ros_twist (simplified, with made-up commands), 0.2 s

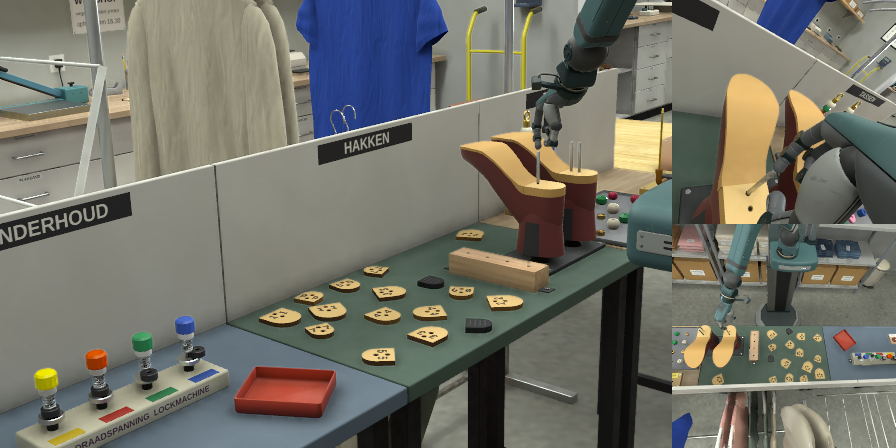R 550 -339 1060, 10 3 -99, 73 -68 5, 16, tips 17 25 106, 21 69 124, 6 44 74. Base. Camera -359 1305 1440, 64 -71 -28, -75 -66 -4

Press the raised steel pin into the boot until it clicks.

twist: {linear: {x: -0.001, y: 0.001, z: -0.023}, angular: {x: 0.00, y: 0.00, z: 0.00}}
gripper: {position: 0.018}
thumb: {thumb_x: 0.000, thumb_y: 0.000, thumb_z: 0.000}
index: {index_x: 0.000, index_y: 0.000, index_z: 0.000}
middle: {middle_x: 0.000, middle_y: 0.000, middle_z: 0.000}
cmd_vel: {linear: {x: 0.000, y: 0.000}, angular: {z: 0.00}}
